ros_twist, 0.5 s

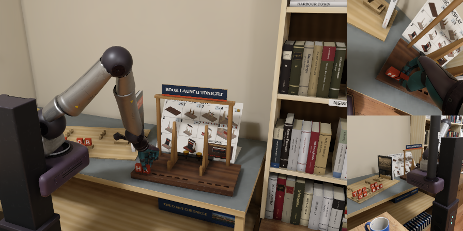R 378 -216 63, 0 -1 -100, 100 -1 0, 11, tips 16 33 124, 24 58 126, 7 59 125, -10 43 56, -22 42 51. Base. Camera -788 -826 802, 86 35 -36, 38 -93 -1

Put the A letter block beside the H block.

twist: {linear: {x: 0.000, y: 0.000, z: 0.008}, angular: {x: 0.00, y: 0.00, z: 0.00}}
gripper: {position: 0.018}
thumb: {thumb_x: -0.007, thumb_y: -0.047, thumb_z: 0.013}
index: {index_x: 0.004, index_y: 0.032, index_z: 0.009}
middle: {middle_x: 0.001, middle_y: 0.025, middle_z: 0.008}
ring: {ring_x: 0.000, ring_y: 0.000, ring_z: 0.000}
little: {little_x: 0.000, little_y: 0.000, little_z: 0.000}
cmd_vel: {linear: {x: 0.000, y: 0.000}, angular: {z: 0.000}}
